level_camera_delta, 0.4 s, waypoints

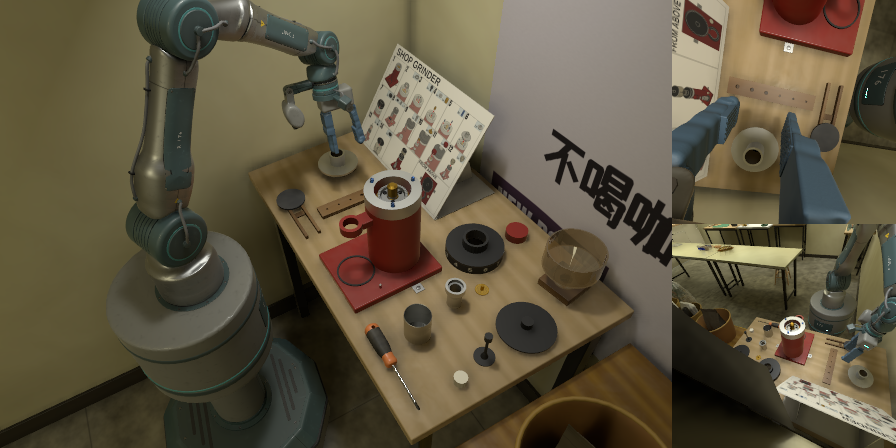R -79 812 1034, 8 97 -24, -93 -2 -36, 54. Base. Camera 980, -7 73 68, 100 10 0

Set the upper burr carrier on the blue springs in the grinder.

R459584601528506509500 B500500500
